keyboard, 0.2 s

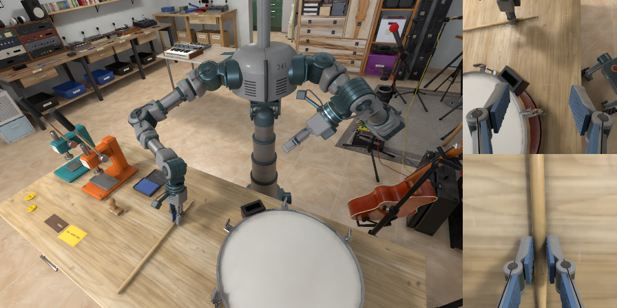R -275 752 552, -14 95 -26, -88 0 48, 14. L 140 447 575, -68 73 11, 47 31 83, 65. Base. Camera 770, -5 63 77, 100 8 0

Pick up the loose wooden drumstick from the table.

R> s1 x14
